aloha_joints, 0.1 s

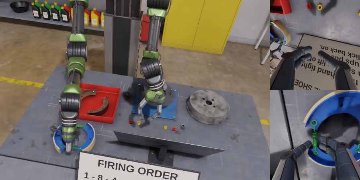R joints -14 46 47 -6 -54 -170, 774 -55 888, 0 1 -100, -99 -10 0, 20, tips 0 -19 145, 12 18 147, -12 18 147. L joints 3 22 110 -27 -109 -96, 628 257 1010, 39 -24 -89, 1 97 -25, 16, tips 0 17 145, 12 -17 147, -12 -16 146. Torso joints 621. Base. Camera 1348 260 1821, -74 -7 -67, -16 98 7
[0.044, 0.386, 1.912, -0.469, -1.896, -1.675, 0.13, 0.000, 0.017, 0.145, 0.012, -0.017, 0.147, -0.012, -0.016, 0.146, -0.248, 0.805, 0.828, -0.110, -0.943, -2.960, 0.16, 0.000, -0.019, 0.145, 0.012, 0.018, 0.147, -0.012, 0.018, 0.147, 0.621, 0.000, 0.000, 0.000]

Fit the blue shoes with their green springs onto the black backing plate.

[0.038, 0.397, 1.913, -0.469, -1.907, -1.683, 0.17, 0.000, 0.021, 0.145, 0.012, -0.020, 0.147, -0.012, -0.020, 0.146, -0.247, 0.805, 0.838, -0.109, -0.954, -2.962, 0.16, 0.000, -0.019, 0.145, 0.012, 0.018, 0.147, -0.012, 0.018, 0.147, 0.621, 0.000, 0.000, 0.000]
